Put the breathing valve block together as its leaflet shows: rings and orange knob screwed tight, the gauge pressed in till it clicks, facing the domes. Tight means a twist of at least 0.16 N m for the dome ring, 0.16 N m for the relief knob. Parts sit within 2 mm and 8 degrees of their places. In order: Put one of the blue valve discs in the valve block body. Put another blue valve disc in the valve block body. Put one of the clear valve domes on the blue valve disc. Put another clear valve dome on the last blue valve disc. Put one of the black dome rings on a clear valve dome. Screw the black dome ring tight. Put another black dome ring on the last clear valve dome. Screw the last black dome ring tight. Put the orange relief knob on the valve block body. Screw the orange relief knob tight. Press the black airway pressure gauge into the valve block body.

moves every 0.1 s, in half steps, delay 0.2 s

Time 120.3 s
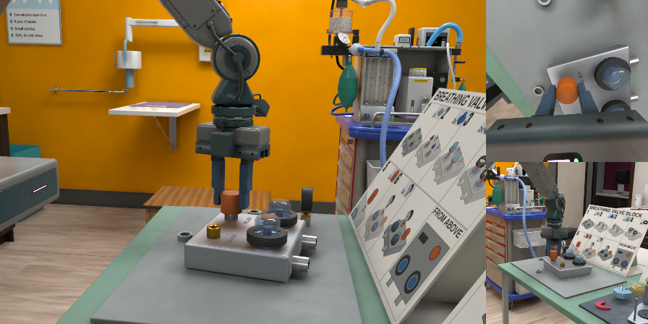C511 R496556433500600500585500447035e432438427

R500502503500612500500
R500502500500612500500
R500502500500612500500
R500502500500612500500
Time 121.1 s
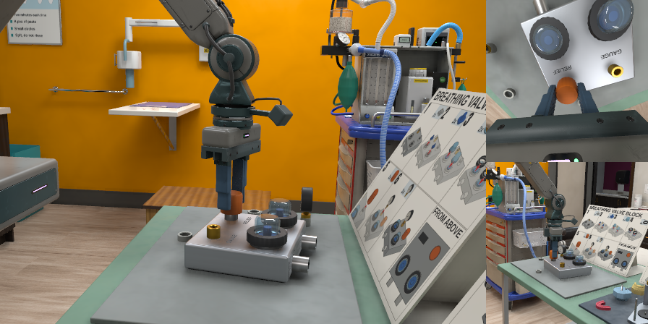C511 R496556433500600500444500417035e432437442

R500502500500612500500
R500502500500612500500
R500502500500612500500
R500502500500612500500
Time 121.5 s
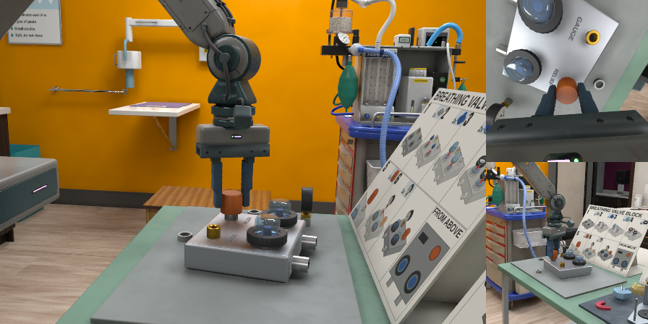C511 R496556433500600500401500484035e433438450

R500502500500612500500
R500500500500612500500
R499500501500612500500
R499502501500612500500e505520548
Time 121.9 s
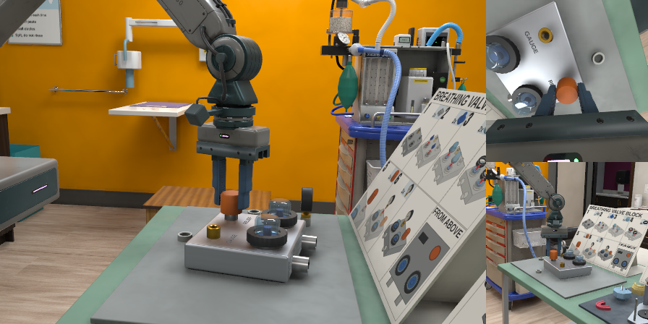C511 R496556433500600500420500560035e434441458

R499502501501612501500e506526552
R499500501500608500500
R499500501500590500500
R499500501501568501513
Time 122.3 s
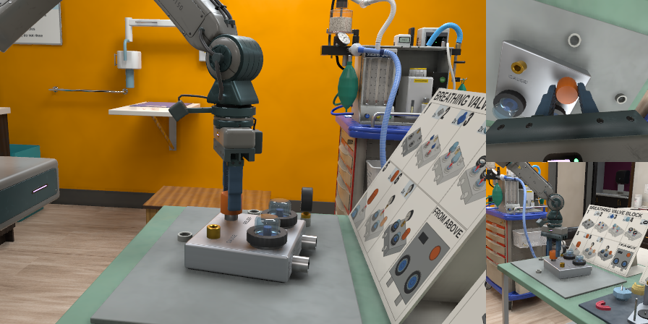C511 R496556433500600500489500599035e435445468

R499500501500540500500
R500500500500518500500
hold
hold
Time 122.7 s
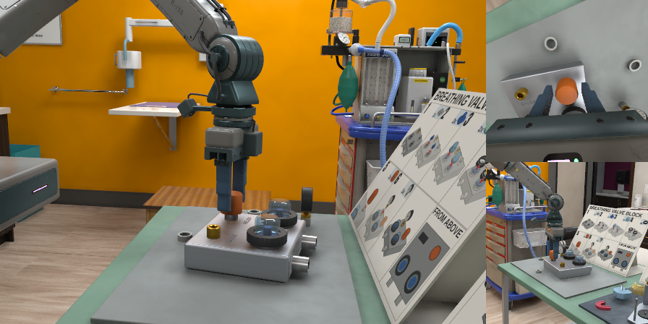C511 R496556433500600500539500592048e435448473

hold
hold
hold
R500500500500454500500
R500500500500408500500
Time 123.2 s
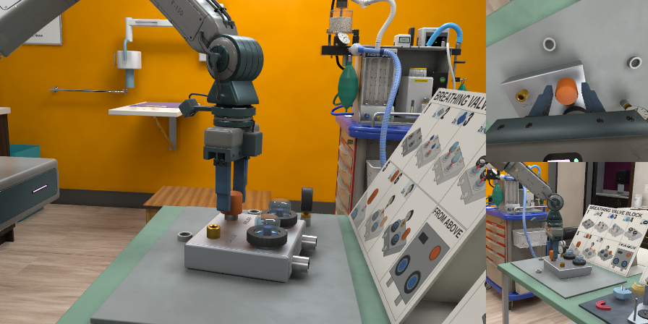C511 R496556433500600500541500591048e435448474

R500500497500386500500
R500500500501386499500
R500498500501386499500
R499498499500386500500
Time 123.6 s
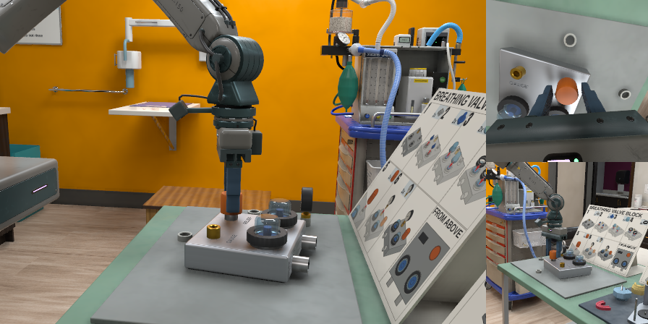C511 R496557433500600500479500598048e435445468

R500498500500384500500
R500500500500384500500
R500500500500386500500
R500500500500386500500
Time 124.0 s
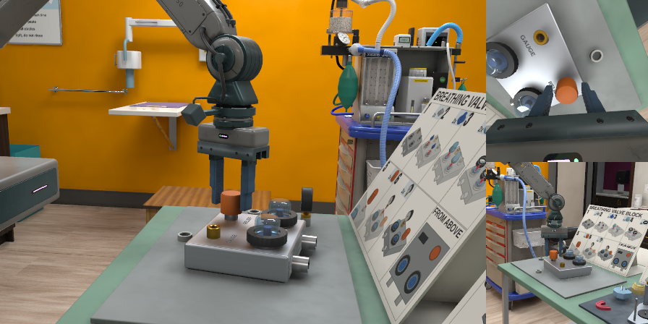C511 R496556433500600500413500549048e434441459

R500500500500386500500
R500500500500386500500
R500500500500386500500
R500498500500386500500
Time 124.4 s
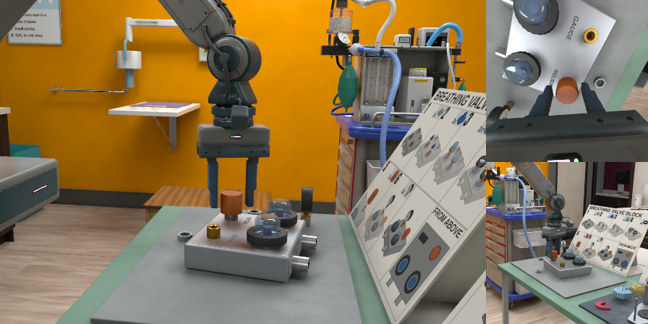C511 R496557433500600500405500469048e433439451

R499498499500386500500
R499500499500386500500
R500500500500386500500
R500500500500386500500
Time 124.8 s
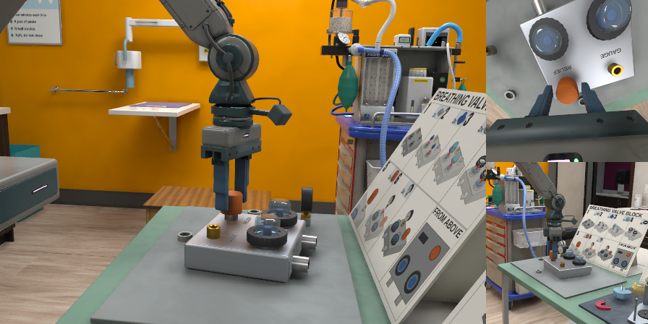C511 R496556433500600500460500409048e432437443

R500500500500386500500
R500500500499386501500
R500500500499386501500
R500500500500386500500
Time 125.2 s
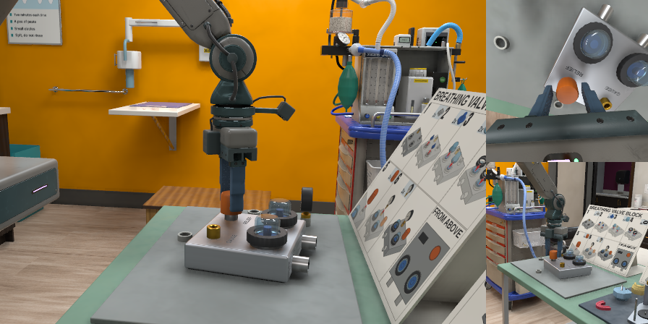C511 R496556433500600500541500409048e432437435

R499500499500386500500
R500500500500386500500
R500500500500386500500
R500500500500386500500
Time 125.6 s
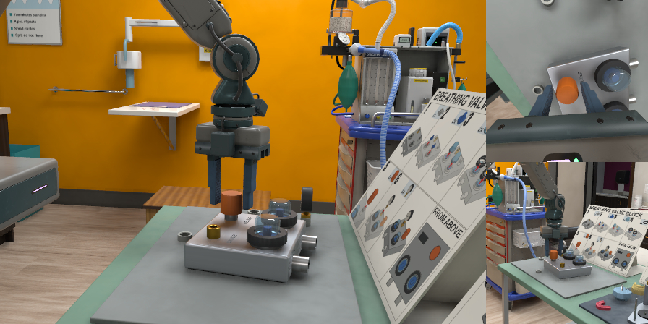C511 R496556433500600500595500469048e432438427

R500500500499386501500
R500500500499386501500
R500500500500386500500
R500500500500390500500
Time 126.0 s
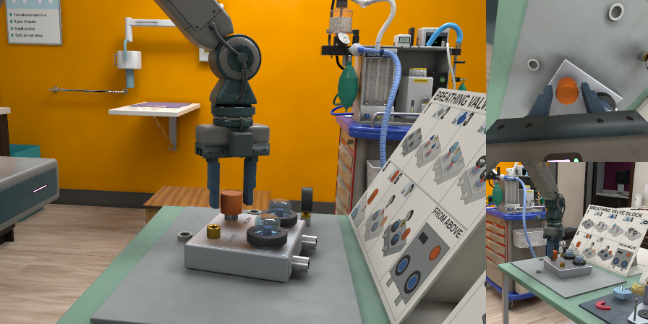C511 R496556434500600499587500550048e431440419

R500500500501406501500
R500500500500430500460
R499500499500460500460
R499500501500482500465
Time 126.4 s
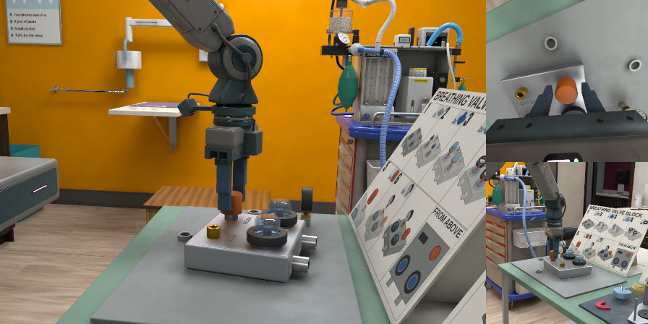C511 R496556434500600500531500595047e431443411

hold
hold
R499500501500546500505
R499500501500594500500
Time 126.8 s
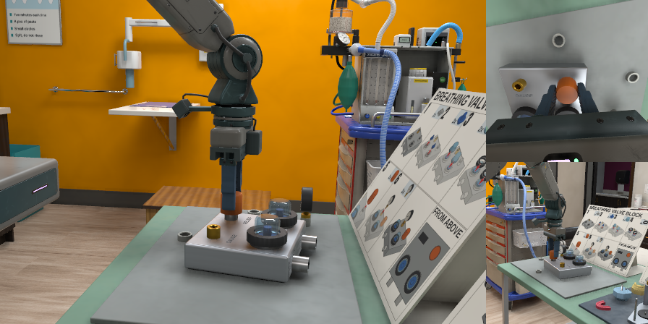C511 R496556433500600500518500598035e431443409

R499500501500614500500
R499500501500614500500
R499500501500616500500
R499500501501616499500
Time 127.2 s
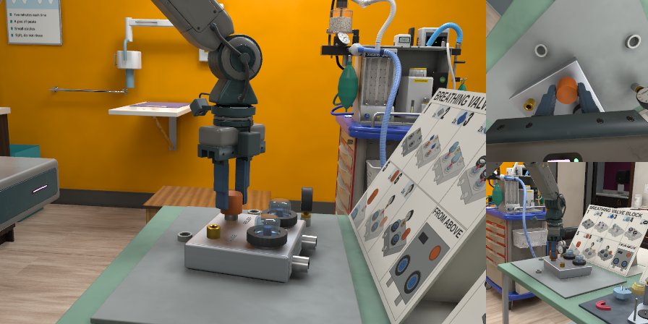C511 R496556433500600500573500569035e431441414

R500500500501616499500
R500500500500616500500
R500500500500616500500
R501500501500614500500
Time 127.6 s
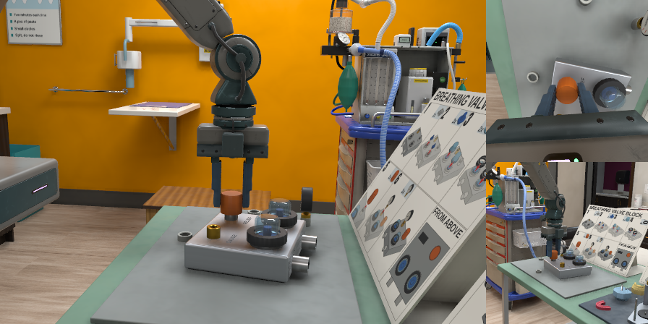C511 R496556433500600500600500491035e432439422

R501500501500614500500
R501500501499614499500
R501498501499614499500
R501498501499614499500
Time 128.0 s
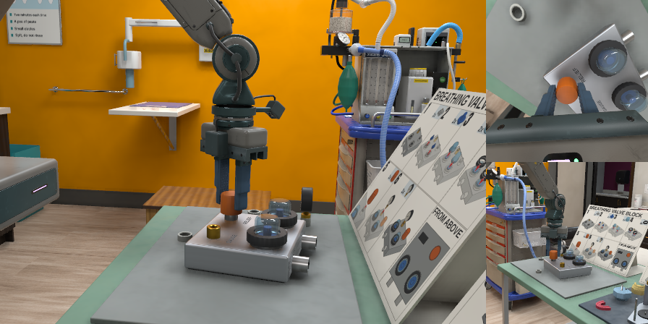C511 R496556433500600500560500420035e432438430

R501498501499614499500
R500498500499614499500
R500498500499614499500
R500498500500616500500
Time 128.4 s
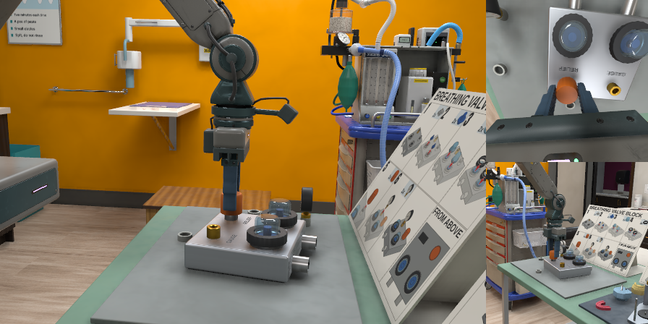C511 R496556433500600500481500402035e432437438

R500498500500616500500
R500498500500614500500
R500498500500614500500e503508547
R500498500500614500500
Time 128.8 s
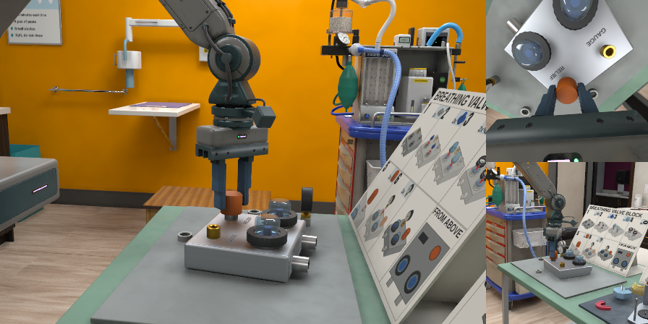C511 R496556433500600500414500448035e433438446

R500498500500614500500
R500498500500614500500
R500498500500614500500
R500498500500614500500
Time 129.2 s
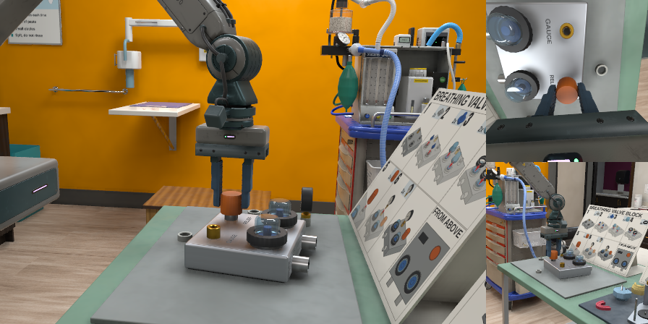C511 R496556433500600500404500529035e434440455

R500498500500614500500
R500498500500614500500
R500498500500616500500
R500498500500612500500
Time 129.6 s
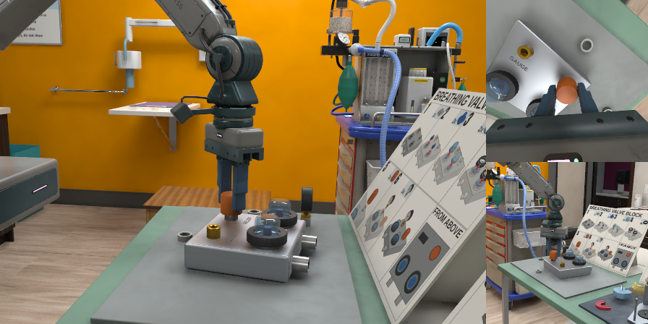C511 R496556433500600500457500590035e434443464

R500498500500594500500
R500498500500570500513
R500498500500542500500
R500498500500518500500
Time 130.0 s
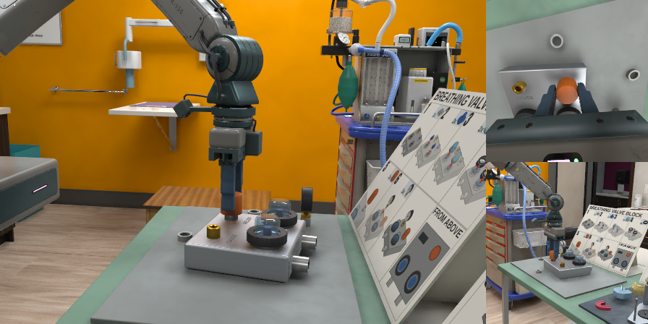C511 R496556433500600500529500596035e435447472

hold
hold
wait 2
R500500500500454500500
R500500500500408500500
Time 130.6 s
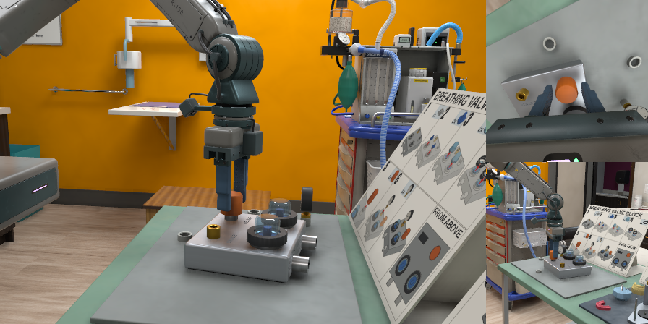C511 R496556433500600500541500591048e435448474

R500498497500386500500
R499498499500386500500
R500500500500386500500
R500500500500386500500
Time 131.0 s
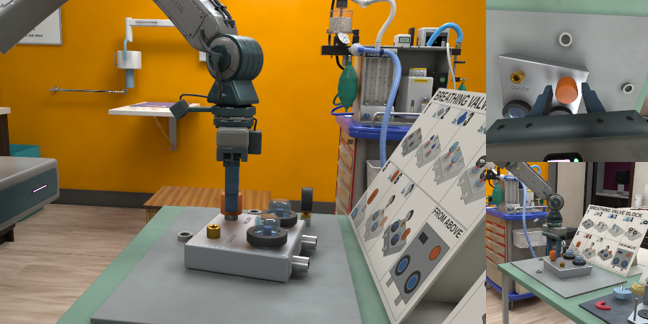C511 R496556433500600500489500599048e435445468

R500498500500384500500
R500498500500384500500
R500500500500386500500
R500500500500386500500
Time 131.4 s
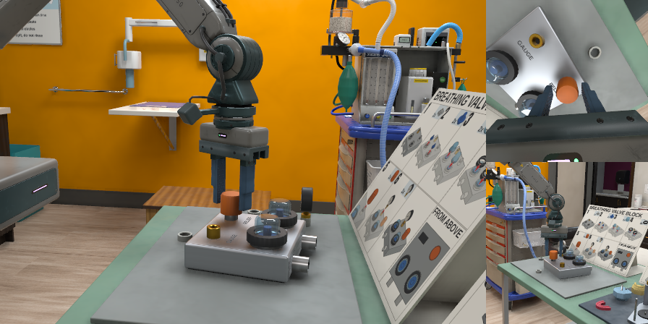C511 R496556433500600500419500558048e434441459

R500500500500386500500
R500500500500386500500
R500500500500386500500
R500500500500386500500
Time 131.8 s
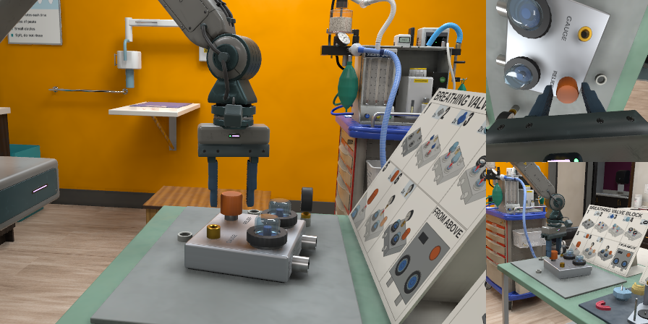C511 R496556433500600500402500479048e433438451

R499500499499386501500
R499500499499386501500
R500500500500386500500
R500500500501386501500
